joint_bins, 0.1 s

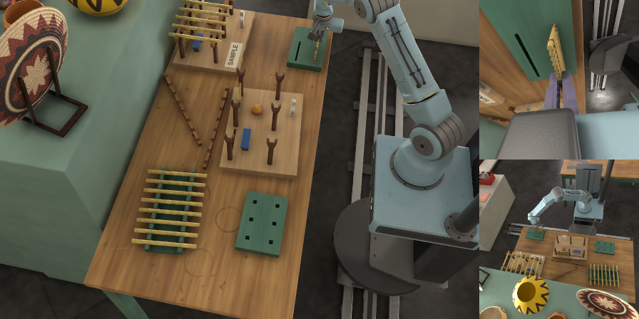R joints 42 48 -17 85 1 58 12, 421 -465 107, -1 0 -100, -100 4 1, 5. Torso joints 508. Base. Camera 459 825 1294, 10 -52 -85, -98 -19 0

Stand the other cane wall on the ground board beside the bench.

127 124 127 126 125 135 127 0 128 128 128 128
